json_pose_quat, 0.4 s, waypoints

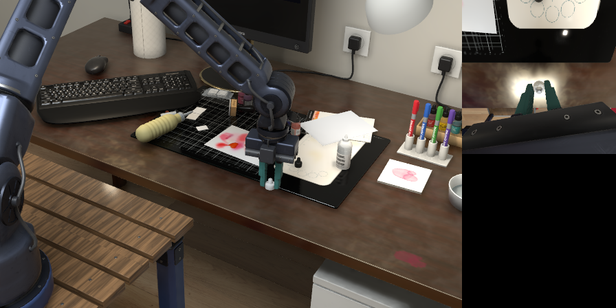R 351 531 797, 0 0 -100, 97 23 1, 22. Camera 916 -572 1658, -44 72 -54, 85 52 1
{"arm": {"position": [0.351, 0.531, 0.797], "rotation": [0.001, 0.621, 0.784, 0.002], "gripper": 0.022}}

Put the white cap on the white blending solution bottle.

{"arm": {"position": [0.362, 0.556, 0.866], "rotation": [0.000, 0.218, 0.976, 0.002], "gripper": 0.000}}
